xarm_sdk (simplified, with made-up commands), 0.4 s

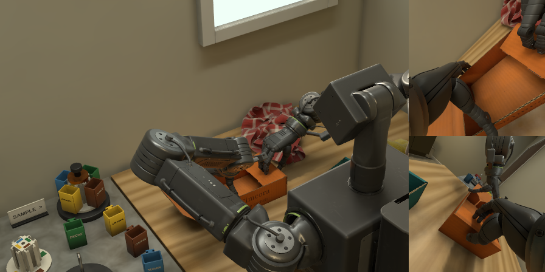R 503 -130 61, 2 31 -95, 6 95 31, 34, tips 12 16 105, 20 63 106, 5 62 105, -8 34 55, -18 33 50. L 524 18 53, 0 0 -100, -100 5 0, 81, tips 13 32 88, 18 -110 90, 3 -111 91, -10 -111 88, -26 -105 70. Base. Camera -640 782 1186, 70 -43 -57, -55 -83 -5
right.set_servo_cartesian([502.6, -130.3, 61.5, 161.9, -0.1, 176.4])
right.set_gripper_position(358)
right.move_thumb(12.1, 15.7, 104.9)
right.move_index(20.1, 63.1, 105.9)
right.move_middle(5.2, 61.6, 104.8)
right.move_ring(-7.9, 34.2, 54.8)
right.move_little(-17.7, 32.9, 49.8)
left.set_servo_cartesian([524.1, 17.8, 52.5, -179.9, -0.3, -92.7])
left.set_gripper_position(850)
left.move_thumb(13.2, 31.6, 88.3)
left.move_index(17.9, -110.2, 89.6)
left.move_middle(3.4, -110.6, 90.8)
left.move_ring(-10.5, -110.8, 87.8)
left.move_little(-25.7, -104.9, 70.2)
base.move(0.0, 0.0, 0.0)

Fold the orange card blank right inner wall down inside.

right.set_servo_cartesian([503.0, -133.5, 50.4, 174.0, -0.1, 176.4])
right.set_gripper_position(199)
right.move_thumb(12.8, 26.9, 103.2)
right.move_index(19.1, 56.6, 104.4)
right.move_middle(5.2, 58.7, 104.0)
right.move_ring(-7.9, 34.2, 54.1)
right.move_little(-17.7, 32.9, 48.8)
left.set_servo_cartesian([522.9, 17.6, 48.1, -179.9, -0.2, -92.7])
left.move_thumb(13.6, 28.4, 90.9)
left.move_index(17.7, -102.5, 94.5)
left.move_middle(4.1, -104.9, 92.8)
left.move_ring(-10.5, -109.8, 88.8)
left.move_little(-25.7, -105.1, 70.2)
